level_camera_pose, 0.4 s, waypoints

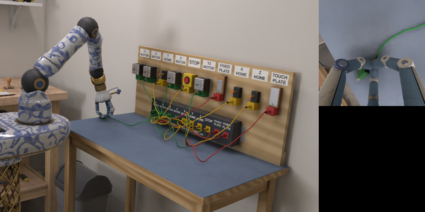R -234 562 2089, 28 96 3, -16 8 -98, 0, tips 0 -4 134, 8 4 132, -4 8 134. Base. Camera 582, 2 23 97, 100 -7 0
R442640772528596503484508402000t500500500i500500500m500500500 B500500500

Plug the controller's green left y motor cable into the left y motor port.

R441644772529596503485507401000t500512490i489495490m514486487
